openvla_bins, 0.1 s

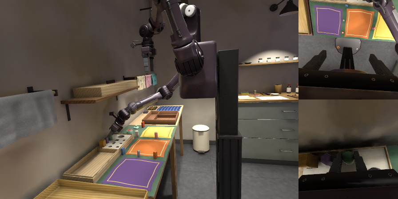R -291 267 1258, -56 77 30, 26 -18 95, 29. L 1 -174 979, 8 98 16, 27 -18 95, 110. Base. Camera 519, -7 -98 -17

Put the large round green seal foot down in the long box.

128 128 128 128 128 128 96 128 128 128 128 128 128 255 128 128 128
